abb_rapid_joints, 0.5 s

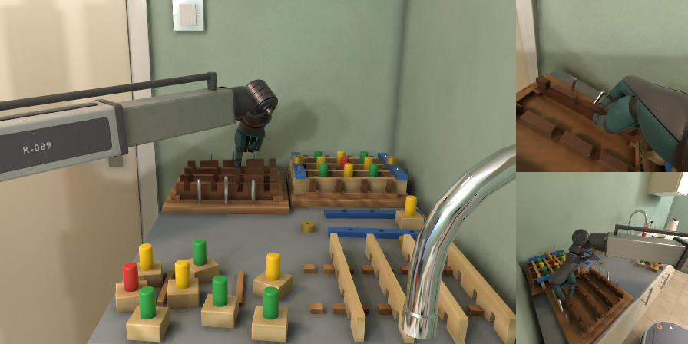R joints -24 93 239 39 -77 -50, 683 424 987, -19 11 -98, 27 96 5, 0, tips 16 39 122, 16 62 122, 7 33 70, -8 29 64, -17 31 56. Torso joints 629. Base. Camera 396 -814 1338, 26 92 -29, 96 -27 1
MoveAbsJ [-23.8,93.5,238.8,38.6,-76.6,-50.3], vmax, fine, tool0;
g_MoveTo 0.0;
Set_thumb [16.1,39.2,121.7];
Set_index [16.2,61.7,122.0];
Set_middle [7.2,32.5,70.0];
Set_ring [-7.7,28.9,63.8];
Set_little [-17.0,31.2,56.2];
Set_torso [629.5];
Set_base [0.0,0.0,0.0];

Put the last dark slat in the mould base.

MoveAbsJ [-23.6,92.8,242.3,39.3,-77.0,-50.3], vmax, fine, tool0;
Set_thumb [17.0,48.3,118.0];
Set_index [17.2,51.7,120.0];
Set_middle [7.2,32.5,70.2];
Set_ring [-8.0,28.3,62.7];
Set_little [-16.2,30.3,57.4];
Set_base [0.1,-0.2,0.0];
